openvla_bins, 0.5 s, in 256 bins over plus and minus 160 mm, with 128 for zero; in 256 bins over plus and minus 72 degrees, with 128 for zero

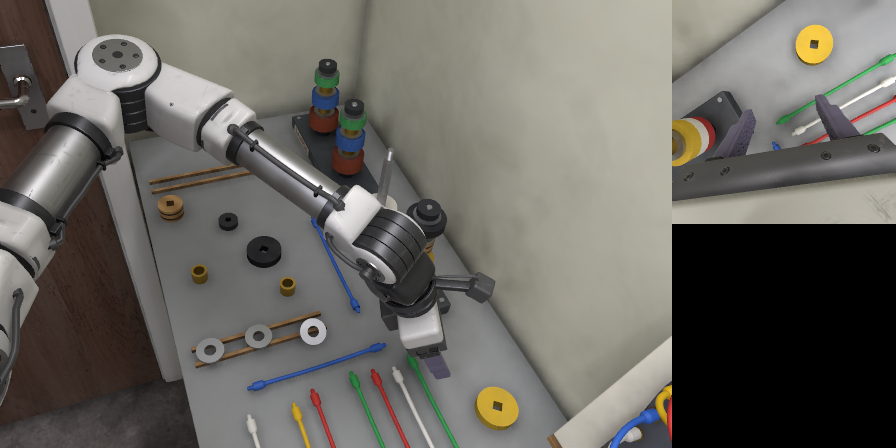R 136 161 779, 35 61 71, 4 75 -67, 76. Base. Camera 1555, 8 -67 -74

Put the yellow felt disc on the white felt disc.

187 162 109 127 135 136 177 128 128 128
